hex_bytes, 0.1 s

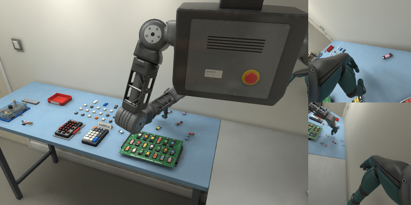R 693 495 941, 1 100 1, -60 0 80, 96, tips 15 -12 123, 21 106 124, 4 106 125, -13 107 122. L 46 757 1086, 0 100 0, 70 0 -72, 12, tips 17 -28 106, 18 -66 108, 6 -44 74, -10 -40 66. Base. Camera 803, 1 52 85, 100 -1 0

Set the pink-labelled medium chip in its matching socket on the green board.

80080080080080080000080080080080080080080080080080080080093D78A8197FB80389CDF9800800800800800800800800800800800800800800800
